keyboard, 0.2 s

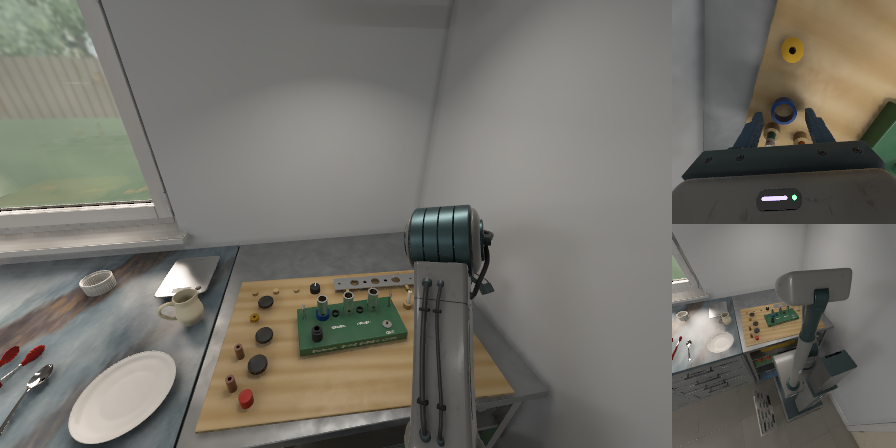R 341 592 556, 0 100 0, -85 0 -53, 60. Base. Camera 1539, 0 48 88, 100 0 0

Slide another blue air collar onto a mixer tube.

> f12
